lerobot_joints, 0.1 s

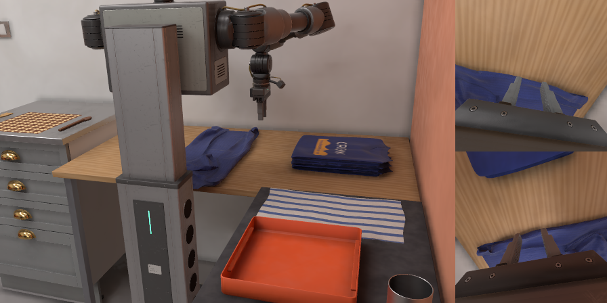R joints 93 31 -114 120 -69 -9 88, 428 -213 162, 0 0 -100, -100 0 0, 40. L joints 92 26 -111 119 -71 -9 91, 427 183 161, 0 0 -100, 100 0 0, 39. Torso joints 841. Base. Camera -1286 -639 628, 89 30 -33, 31 -95 -4
{"right_j1.pos": 93.3, "right_j2.pos": 30.6, "right_j3.pos": -113.9, "right_j4.pos": 120.1, "right_j5.pos": -69.4, "right_j6.pos": -8.6, "right_j7.pos": 87.6, "right_grip.pos": 36, "left_j1.pos": 91.6, "left_j2.pos": 26.3, "left_j3.pos": -111.1, "left_j4.pos": 118.9, "left_j5.pos": -71.4, "left_j6.pos": -8.5, "left_j7.pos": 90.9, "left_grip.pos": 36, "t1.pos": 840.7, "forward.pos": 0.0, "left.pos": 0.0, "turn_left.pos": 0.0}

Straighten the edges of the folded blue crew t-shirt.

{"right_j1.pos": 93.2, "right_j2.pos": 30.2, "right_j3.pos": -113.9, "right_j4.pos": 118.7, "right_j5.pos": -69.2, "right_j6.pos": -8.4, "right_j7.pos": 84.3, "right_grip.pos": 36, "left_j1.pos": 91.5, "left_j2.pos": 25.3, "left_j3.pos": -111.2, "left_j4.pos": 117.1, "left_j5.pos": -71.3, "left_j6.pos": -8.3, "left_j7.pos": 87.9, "left_grip.pos": 36, "t1.pos": 840.7, "forward.pos": -0.1, "left.pos": 0.0, "turn_left.pos": 0.0}
